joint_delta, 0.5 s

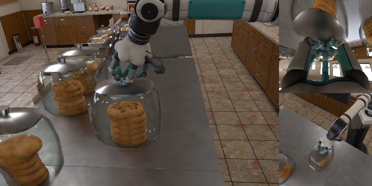R joints 46 39 48 -19 69 1, 532 -594 245, 6 -50 -87, 71 -59 39, 19, tips 0 -17 144, 16 -5 145, 9 14 146, -11 14 145, -16 -5 146. Torso joints 987. Camera 917 0 537, -53 -72 -45, -78 62 -7

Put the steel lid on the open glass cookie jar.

R500500498498502500502t500499500i501500500m500501500r500501500l499500500
